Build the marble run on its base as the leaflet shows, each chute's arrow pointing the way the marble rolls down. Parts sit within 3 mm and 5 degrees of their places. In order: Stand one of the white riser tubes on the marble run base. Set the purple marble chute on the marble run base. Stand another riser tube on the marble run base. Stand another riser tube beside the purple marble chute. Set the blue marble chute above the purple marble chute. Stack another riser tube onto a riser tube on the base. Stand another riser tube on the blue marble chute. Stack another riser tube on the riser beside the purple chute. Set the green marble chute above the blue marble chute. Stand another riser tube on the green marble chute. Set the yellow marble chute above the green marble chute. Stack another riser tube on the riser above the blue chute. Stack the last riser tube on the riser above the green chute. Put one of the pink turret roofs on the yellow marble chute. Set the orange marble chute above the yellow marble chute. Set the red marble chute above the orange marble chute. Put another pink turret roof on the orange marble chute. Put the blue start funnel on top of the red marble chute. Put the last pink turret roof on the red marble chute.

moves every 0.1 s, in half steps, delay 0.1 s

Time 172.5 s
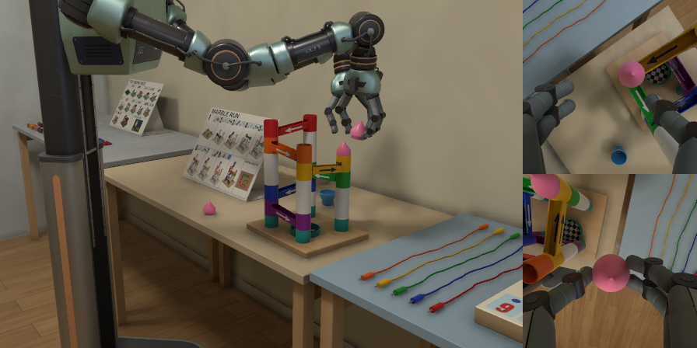C515 R554556566499599513578509438032t500475645i512525647m488524646e476515558 L561562618518593467402515489076t500547646i512454647m488454646e476532651

L550484604489458466500
L534490588491466473500
L516508573492474484500
L500540561495478497500
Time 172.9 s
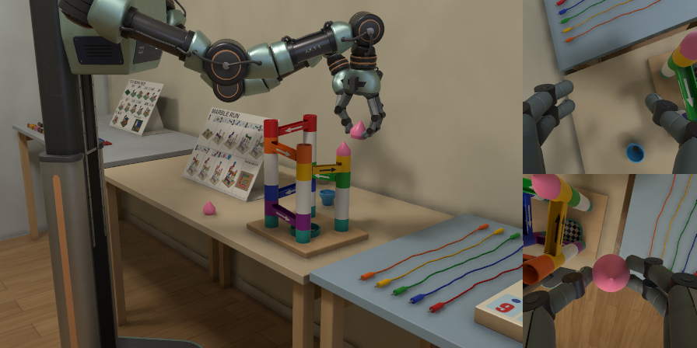C515 R554556567499599513578509438032t500475645i512525647m488524646e476515558 L570561637543585468412531464077t500547646i512454647m488454646e471540664

L489570556498480511500
L480592560498480520500
L471602565499480523500
L462604570499478523500
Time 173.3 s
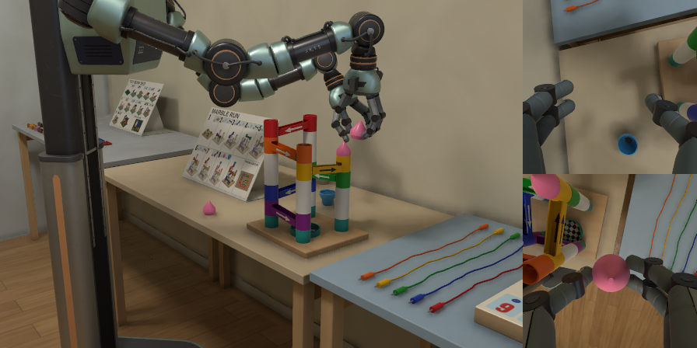C515 R554556567499599513578509438032t500475645i512525647m488524646e476515558 L567579650537589473415520451077t500547646i512454647m488454646e467544672

L460600568499476523500
L456598570501476523500
L452594571501476521500
L450588570501478521500
